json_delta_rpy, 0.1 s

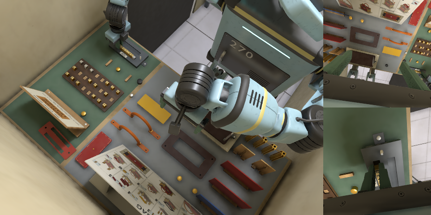R 224 -526 38, 1 1 -100, -100 2 -1, 10. L 459 -60 398, 0 0 -100, 0 -100 0, 110. Base. Camera 729 6 1115, -33 -16 -93, -62 78 9

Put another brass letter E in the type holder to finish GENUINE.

{"right": {"grip": 0.20}}
